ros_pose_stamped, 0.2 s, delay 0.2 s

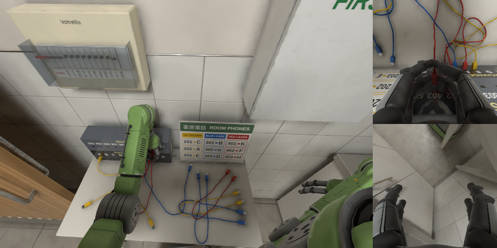R 242 -562 981, 0 0 -100, 77 64 0, 126, tips 18 -74 147, 18 74 147, -18 74 147, -18 -74 147. L 517 109 988, -6 1 -100, 18 98 0, 0, tips 18 2 146, 18 -7 148, -18 -12 146, -18 12 145. Base. Camera 111 -10 1654, 66 -7 -75, -11 -99 0
right_pose: {position: {x: 0.2422, y: -0.5617, z: 0.9806}, orientation: {x: 0.424, y: 0.906, z: 0.001, w: 0.001}}
right_gripper: {position: 0.1261}
right_thumb: {thumb_x: 0.0184, thumb_y: -0.0738, thumb_z: 0.1467}
right_index: {index_x: 0.0184, index_y: 0.0737, index_z: 0.1467}
right_middle: {middle_x: -0.0184, middle_y: 0.0737, middle_z: 0.1467}
right_ring: {ring_x: -0.0184, ring_y: -0.0737, ring_z: 0.1467}
left_pose: {position: {x: 0.5172, y: 0.1088, z: 0.9878}, orientation: {x: -0.091, y: -0.995, z: -0.002, w: 0.031}}
left_gripper: {position: 0.0000}
left_thumb: {thumb_x: 0.0182, thumb_y: 0.0017, thumb_z: 0.1465}
left_index: {index_x: 0.0184, index_y: -0.0070, index_z: 0.1477}
left_middle: {middle_x: -0.0184, middle_y: -0.0121, middle_z: 0.1459}
left_ring: {ring_x: -0.0184, ring_y: 0.0119, ring_z: 0.1455}
base: {forward: 0.0000, left: 0.0000, turn_left: 0.000}

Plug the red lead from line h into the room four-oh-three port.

right_pose: {position: {x: 0.2420, y: -0.5615, z: 0.9806}, orientation: {x: 0.424, y: 0.906, z: 0.001, w: 0.001}}
left_pose: {position: {x: 0.5280, y: 0.1067, z: 0.9890}, orientation: {x: -0.091, y: -0.995, z: -0.002, w: 0.030}}
left_thumb: {thumb_x: 0.0183, thumb_y: -0.0292, thumb_z: 0.1245}
left_index: {index_x: 0.0184, index_y: 0.0383, index_z: 0.1119}
left_middle: {middle_x: -0.0184, middle_y: 0.0301, middle_z: 0.1163}
left_ring: {ring_x: -0.0184, ring_y: -0.0292, ring_z: 0.1171}
